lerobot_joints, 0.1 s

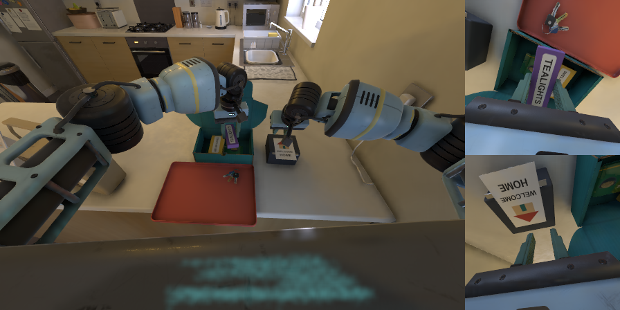R joints 92 43 -86 105 -122 80 -110, 547 -214 136, 49 -5 -87, 10 99 0, 30. L joints 102 -3 -98 52 -84 86 -120, 546 -23 130, 1 1 -100, -11 99 1, 41. Torso joints 512. Base. Head -3 49. Camera 98 -5 524, 66 -4 -75, -6 -100 0
{"right_j1.pos": 92.5, "right_j2.pos": 43.2, "right_j3.pos": -86.2, "right_j4.pos": 104.6, "right_j5.pos": -121.9, "right_j6.pos": 79.5, "right_j7.pos": -110.4, "right_grip.pos": 27, "left_j1.pos": 101.8, "left_j2.pos": -2.8, "left_j3.pos": -97.5, "left_j4.pos": 51.7, "left_j5.pos": -83.7, "left_j6.pos": 86.2, "left_j7.pos": -119.6, "left_grip.pos": 37, "t1.pos": 512.0, "forward.pos": 0.0, "left.pos": 0.0, "turn_left.pos": 0.0, "pan.pos": -3.2, "tilt.pos": 48.9}

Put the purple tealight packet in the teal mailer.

{"right_j1.pos": 92.4, "right_j2.pos": 43.2, "right_j3.pos": -86.2, "right_j4.pos": 104.6, "right_j5.pos": -121.9, "right_j6.pos": 79.4, "right_j7.pos": -110.4, "right_grip.pos": 27, "left_j1.pos": 100.8, "left_j2.pos": -9.2, "left_j3.pos": -97.3, "left_j4.pos": 39.4, "left_j5.pos": -84.0, "left_j6.pos": 86.7, "left_j7.pos": -132.7, "left_grip.pos": 35, "t1.pos": 512.0, "forward.pos": 0.1, "left.pos": -0.1, "turn_left.pos": 0.0, "pan.pos": -3.2, "tilt.pos": 48.9}
